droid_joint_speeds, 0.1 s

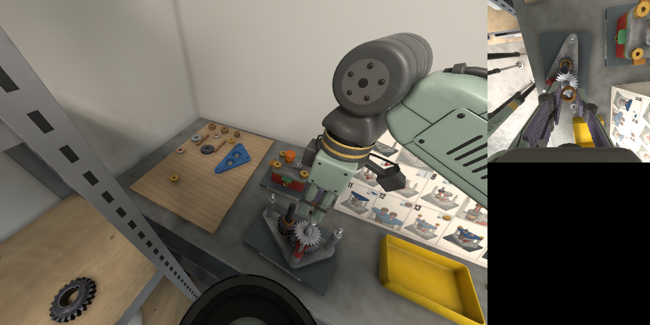R joints 103 107 -48 132 132 -106 -16, 447 -126 181, 1 0 -100, 84 -54 1, 24. Torso joints 618. Base. Head 3 44. Camera 237 4 492, 72 4 -69, 5 -100 0

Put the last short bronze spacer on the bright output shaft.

[0.19, 0.06, -0.11, 0.12, -0.03, 0.18, -0.14, 0.87, -0.004, 0.000, 0.000, 0.00, 0.00, 0.00]
